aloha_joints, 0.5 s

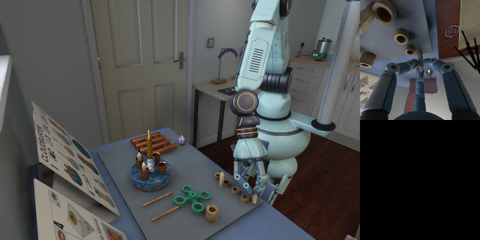R joints -19 24 119 64 22 -170, 425 255 59, 18 46 -87, -67 71 23, 9, tips 0 -11 147, 12 8 147, -10 6 146. Torso joints 273. Base. Camera 896 515 509, -54 -72 -43, -80 60 1
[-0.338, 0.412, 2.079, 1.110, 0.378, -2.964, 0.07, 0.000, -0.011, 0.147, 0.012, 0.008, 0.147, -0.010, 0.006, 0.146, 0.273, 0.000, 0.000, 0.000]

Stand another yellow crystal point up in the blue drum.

[-0.297, 0.346, 2.050, 0.925, 0.443, -2.695, 0.00, 0.000, -0.007, 0.145, 0.008, 0.004, 0.144, -0.006, 0.005, 0.144, 0.273, 0.000, 0.000, 0.000]
